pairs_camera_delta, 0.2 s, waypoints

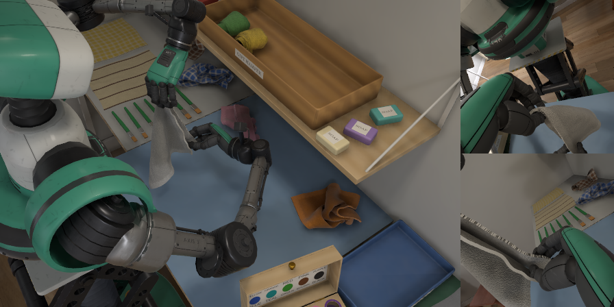R -120 -30 1234, -95 28 14, -12 -74 66, 1, tips 16 42 122, 21 58 125, 4 58 124, -13 55 122, -27 57 110. L -162 -133 1078, -1 66 75, 55 -62 55, 0, tips 17 -43 123, 21 -57 125, 4 -55 124, -12 -52 122, -27 -54 109. Base. Camera 1092, 1 -67 -75

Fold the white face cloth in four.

R: grip=-1 thumb thumb_x=+1 thumb_y=+7 thumb_z=-3 index index_x=-1 index_y=-6 index_z=-2 middle middle_x=+0 middle_y=-2 middle_z=-1 ring ring_x=+0 ring_y=-1 ring_z=+0 little little_x=+0 little_y=+1 little_z=+0 | L: position x=+0 y=+0 z=+0 thumb thumb_x=-1 thumb_y=-8 thumb_z=-3 index index_x=-1 index_y=+7 index_z=-3 middle middle_x=+0 middle_y=+0 middle_z=+0 ring ring_x=+0 ring_y=+0 ring_z=+0
